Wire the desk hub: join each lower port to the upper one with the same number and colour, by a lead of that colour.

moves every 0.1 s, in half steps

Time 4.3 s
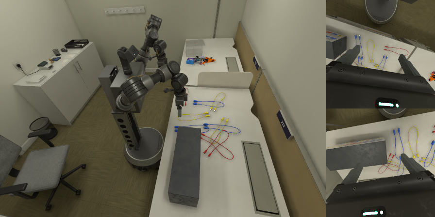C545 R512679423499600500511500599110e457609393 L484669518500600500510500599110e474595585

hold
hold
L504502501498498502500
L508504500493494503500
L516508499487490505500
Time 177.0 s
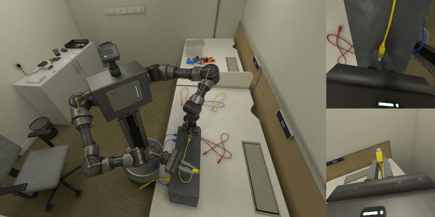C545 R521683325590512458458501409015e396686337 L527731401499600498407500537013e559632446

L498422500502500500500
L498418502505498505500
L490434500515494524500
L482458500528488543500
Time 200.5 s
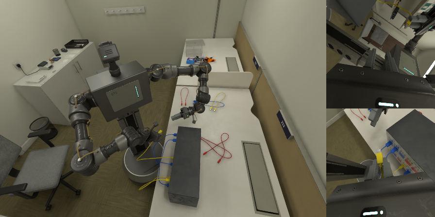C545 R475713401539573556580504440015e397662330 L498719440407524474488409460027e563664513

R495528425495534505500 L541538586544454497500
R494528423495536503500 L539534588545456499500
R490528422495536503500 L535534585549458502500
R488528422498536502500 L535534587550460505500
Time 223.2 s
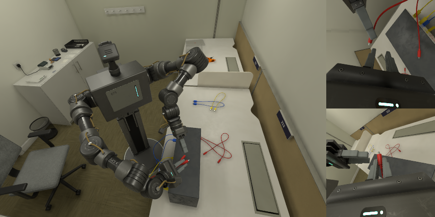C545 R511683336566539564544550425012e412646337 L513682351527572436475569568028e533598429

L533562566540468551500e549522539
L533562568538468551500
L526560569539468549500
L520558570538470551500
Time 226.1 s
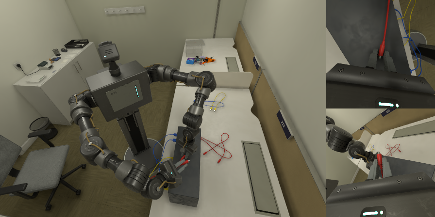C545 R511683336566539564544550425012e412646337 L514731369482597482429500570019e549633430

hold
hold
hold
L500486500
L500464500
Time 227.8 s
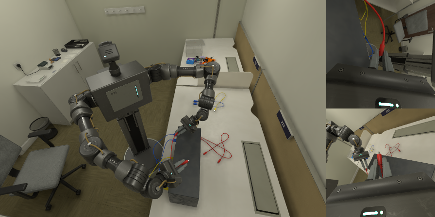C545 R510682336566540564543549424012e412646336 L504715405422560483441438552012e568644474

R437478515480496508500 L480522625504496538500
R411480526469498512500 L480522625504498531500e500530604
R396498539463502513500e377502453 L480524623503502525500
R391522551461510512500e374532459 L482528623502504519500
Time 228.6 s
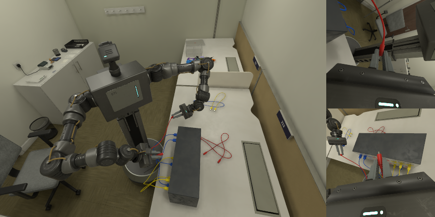C545 R477694353567568529525517405012e372653323 L498726453408537487462424553012e565653510

R446604560482534500500 L492540623498510500500e478510565
R458612554484534499500 L496540616498512498500e478508555
R469618549486534499500 L499536600499510496500
R481624541488534499500 L500528578499508496500
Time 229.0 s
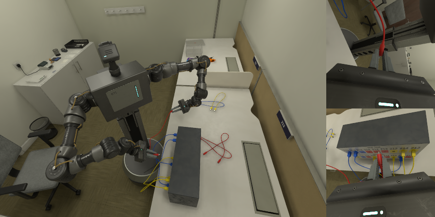C545 R470716364571570506503506400012e367668325 L497733475408538492464425556012e561655521

R493628531490534500500 L499520551
R506628518490532498500 L499510524
R517618506492526498500
R523604497494518499500e494594550
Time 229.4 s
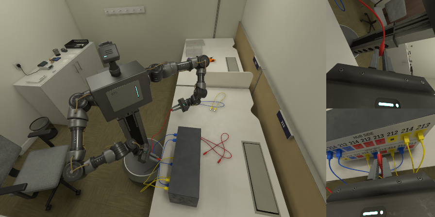C545 R471737368571570490485501401012e369691334 L497735480408539493464426557012e560655524

R526588493e497568542
R528580492498504500500
R530576492
R533576491
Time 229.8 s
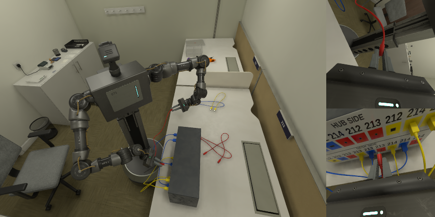C545 R476756367570570487481500402012e369703341 L497735479408539493464426557012e560655524

R533576491
R533576491
R528572492 L500500500498500500500
R526562491
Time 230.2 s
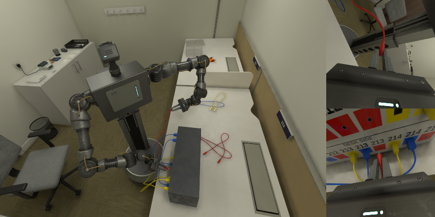C545 R482770366571570486481500402012e373709347 L497735479408539493464426557012e560655524

R520546492
hold
R502508498
R500500500
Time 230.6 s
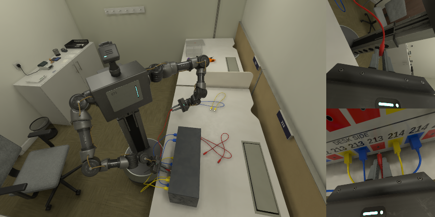C545 R484775365571569486481500402012e375711349 L497735479408539493464426557012e560655524

hold
hold
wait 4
R507498497
R522500494500498502500
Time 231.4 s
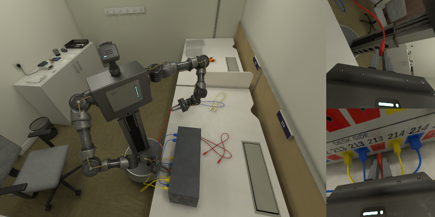C545 R484775365571569486481500402012e376711349 L497735479408539493464426557012e560655524

R532500493
R532500493
R528498494
R524496495
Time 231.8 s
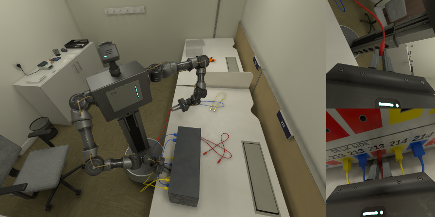C545 R489775364570570487482500402012e381710350 L497735479408539493464426557012e560655524

R523498497
R523498497
R521498496
R521498496
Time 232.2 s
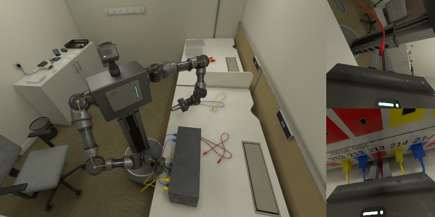C545 R490775363570571487482499402012e382710350 L496735479408539493464426557012e560655524

R525498497 L502500500
R528498496
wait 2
R529498496
hold
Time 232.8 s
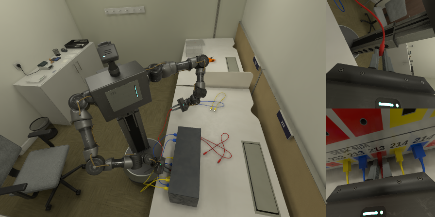C545 R490775363569571487482499402012e383710350 L496735480408539493464426557012e560654524

hold
R502500500500500498523
R500498500501500496500
hold
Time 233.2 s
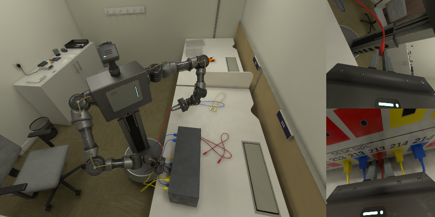C545 R490775363570570487482500402019e382710350 L497735479408539493464426557012e560654524

hold
R492498500 L496498499
hold
hold
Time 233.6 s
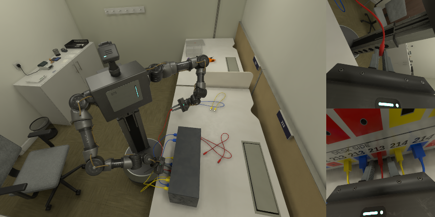C545 R490774363571570487482500402035e381710350 L497735479408539493464426557012e560654524

hold
R502500500
hold
hold
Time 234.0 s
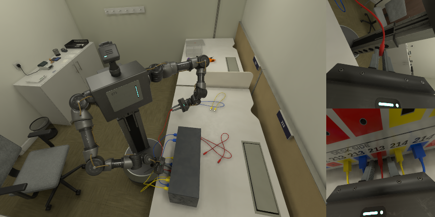C545 R490775363571570487482500402035e381711350 L497735479408539493464426557012e560655524

R481482504500500500491 L501494486502502500500
R461460508 L502488470504504499500
R441432510 L503478449506506499500
R428414513 L503472437506508499500
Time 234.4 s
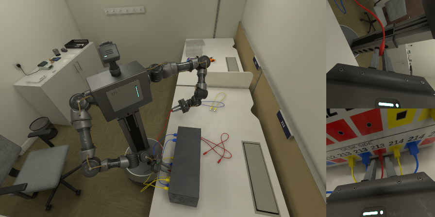C545 R484768365571570487482500402026e375708347 L497733474408540496465425556012e562655520

R419400514 L504466423508510500500
R421396514500496500500 L506464415511512498500
R444402515494480499500 L505464411515510499500
R470416514490462498500 L503466409515510497500
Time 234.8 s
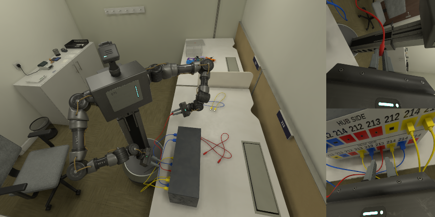C545 R470749367571569489486499401026e364700339 L498727459409540505468421553012e566655506

R505426513484444497500 L499466408515508497500
R530428513480436496500 L497466407515508497500e511490398
R540422513477432495500 L495470407515504497500e509490400
R538414514477432493500 L494472405515502497500
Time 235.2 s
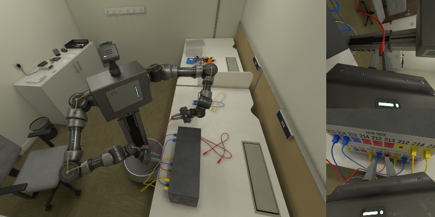C545 R473734370574567509524486404026e367686332 L498720441410541514469417546012e568654487

R527408516477434493500 L487474405515498499500
R519402516477438491500 L483474404515496499500
R506396520477440491500 L480476404515494497500
R497392524477440491500 L477478405513492497500
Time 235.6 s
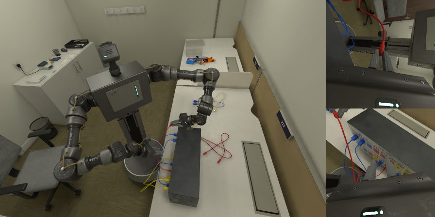C545 R478716373569566529560471425026e373671326 L495716423410541517468413537012e567654470

R486390528477440491500 L473482404513488499500
R481400531479442492500e515410489 L472484408511486498500
R492436537483450492500e529432496 L475486415508488500500
R508480540489462496500e538472504 L477488426504490499500
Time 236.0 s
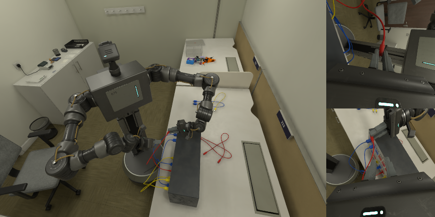C545 R475697379559567545580458457026e377654324 L490712405410541514464411528012e564656457

R522520539494478499500e547510510 L481494443504492501500
R530530531e541522511 L487494456502494500500
R520526521e527518508 L492498478502496500500
R509510508e510506502 L498498491
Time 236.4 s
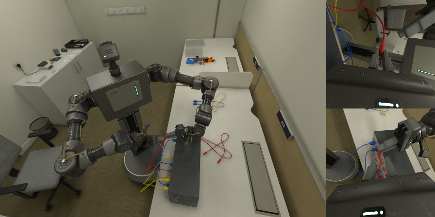C545 R479701384555568549584456467026e385656326 L488711396409540511463410524012e561657451

hold
hold
hold
hold
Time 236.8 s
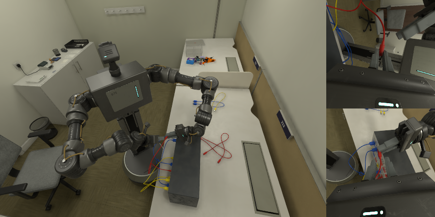C545 R480701385555568548584456466026e385656326 L488711396409540510463410524012e561657451

hold
L500500502
hold
hold
hold
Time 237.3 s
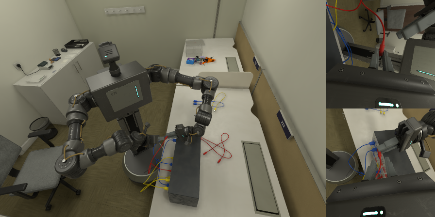C545 R480701385555568548583456466026e385656326 L488711396409540511463410524012e562657451

R510516510
R518532520
R527544528500502500500
R529542529
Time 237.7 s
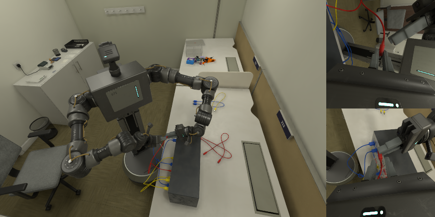C545 R483707388555568548583456466026e389660327 L488711396409540511463410524012e562657451

R527538526
R520530521
R514516511
hold
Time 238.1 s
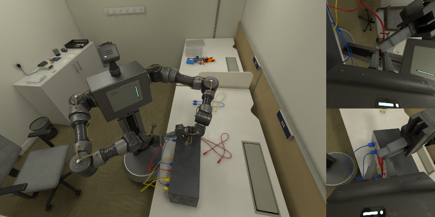C545 R487712392555568548583456466026e394664330 L488711396409540511463410524012e562657451

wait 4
R498500500
hold
hold
hold
R500500502500500500475
hold
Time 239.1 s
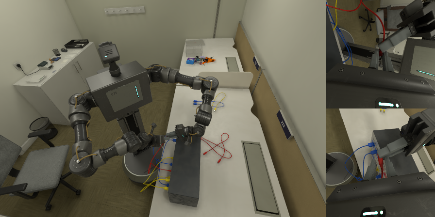C545 R487712392555568548583456466026e394664330 L488711396409540511463410524012e562657451

hold
hold
R498500500
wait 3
L502500500500500498516
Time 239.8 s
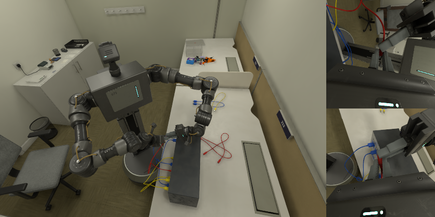C545 R487712392556568548583456466012e394664330 L488711396409540511463410524012e561658451

hold
hold
hold
hold
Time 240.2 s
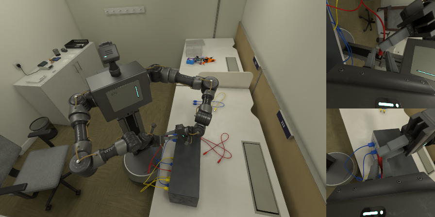C545 R487712392556568548583456466012e394664330 L488711396409541511463410524028e562657451

hold
L511494498
L533484497
L559478494491498494500
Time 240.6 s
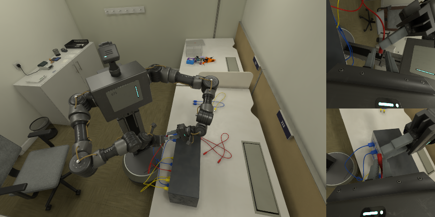C545 R487712392555568548583456466012e394664330 L490710395409541511463410524028e562656451

L575482491477494481500
R499506496504506501500 L588492492466492466500
R499518485507518504500 L596504492459490454500
R495532474512534509500 L604516491460488447500e515444563
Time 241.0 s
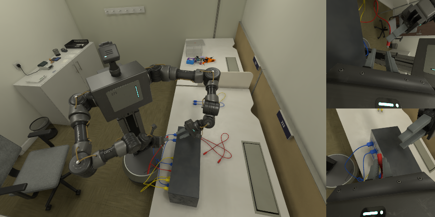C545 R487714391557567547582458461012e393666329 L506708394418558497446425538028e565646460

R487542463516548512500 L609526486465488444500
R477546456519560514500 L616534484471490443500
R467546452519566514500 L616544482480492441500
R463544453521568515500 L619550480488494440500
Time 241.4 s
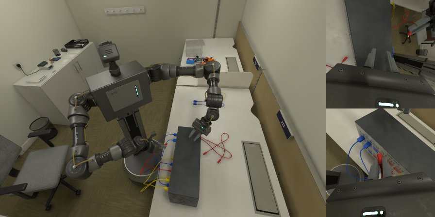C545 R482723382566569530561473426012e384674329 L531716391450583477419464545028e567639468

R459544452522568513500 L619558478495498438500
R459542452522570511500 L616564475503504439500
R461542453521570507500 L608572472510510441500
R464542456522570505500 L600578470516514442500
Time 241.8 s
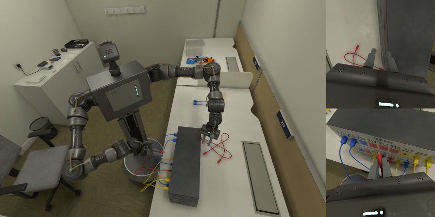C545 R475731373571570508522489403012e375682330 L553728386484597480412496548028e565637460

R470542457520570500500e471540512 L592584470522518445500
R487540465519562498500e488542518 L583590475527522449500
R509544475513546497500e503546523 L574596477530524453500
R532548482509528498500 L561602484529524461500e439572393
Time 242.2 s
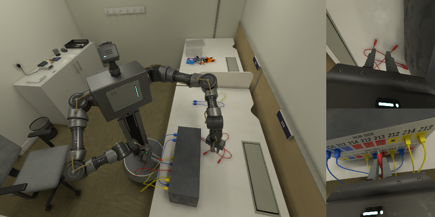C545 R473740367571570489485500401012e371690334 L569745382515599497422513561028e556642438

R548554488 L545602491522518472500e447584423
R551552490 L531594500514512483500e463586453
R548546494 L520578504e476572477
R536532495 L509554504
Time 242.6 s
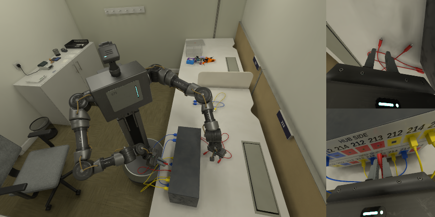C545 R483749365571570488482501402012e376697338 L575761381525597504428515568028e548657427

L503526503500500500500
R502504498 L498508498
hold
R498500500
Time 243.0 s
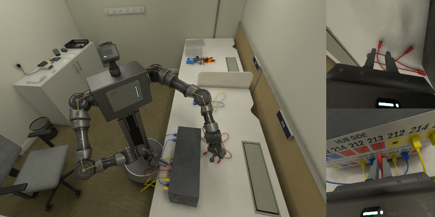C545 R484751365571570488482501402012e378698339 L575763381525597504428515568028e547660427

L500500502
hold
R502500502
R502500502
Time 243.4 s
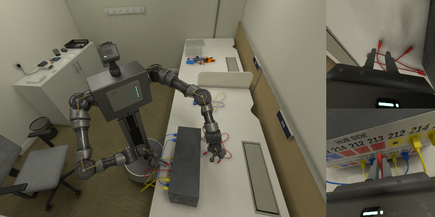C545 R484751365571570488482500402012e378698339 L575763381525597504428515568028e547660427

hold
hold
R502498500
R511500498500502500500
R524500495
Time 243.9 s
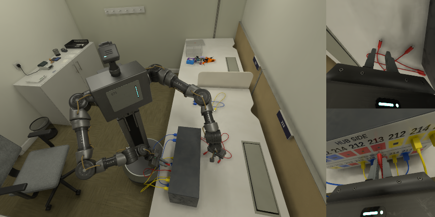C545 R485751365571570487482501402012e379698339 L575763381525597504428515568028e547660427

R530500494
R530500494
R526500495
R525500497500500500500
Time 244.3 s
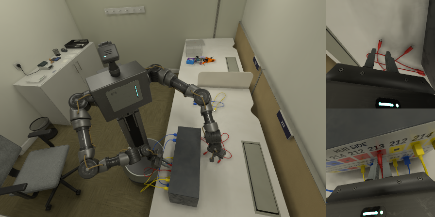C545 R490751363570570487481500402012e383698340 L575763381525597504428515568028e547660427

R521500498
R516500499
R519500498
R521500498
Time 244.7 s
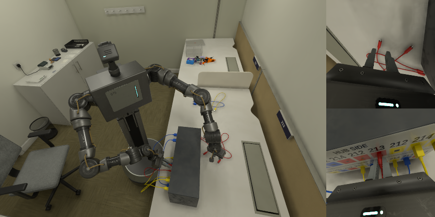C545 R490751363570570487481500402012e385697340 L574763381525597504429516568028e547660427

R525500497
hold
R527500498
hold
R529500496
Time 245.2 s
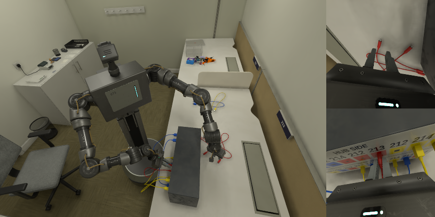C545 R490751363569571487481500402012e385697340 L574763381525597504429516568028e547660427

hold
hold
hold
R504502501500500498523
R502502502499500496500
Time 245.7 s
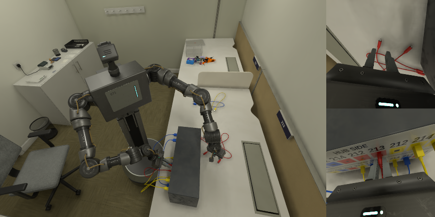C545 R490751363569571487481500402012e385697340 L574763381525597504429516568028e547660427

R502500502
R500500502 L498498500
L494494499
R494500499 L495496497
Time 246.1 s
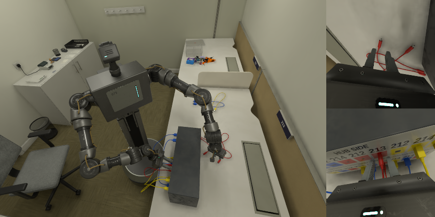C545 R490751364570570486481500402035e384698340 L575763382525597504428515568028e547660427

hold
hold
hold
L502500502
